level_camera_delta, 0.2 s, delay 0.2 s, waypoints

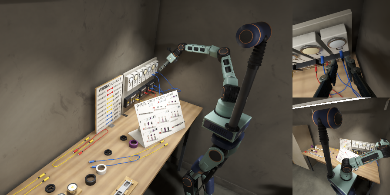R 219 742 1943, -49 83 27, 48 0 88, 25. Base. Camera 1036, 5 48 88, 99 -10 0

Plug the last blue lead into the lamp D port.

R536488462485487467500 B500499500
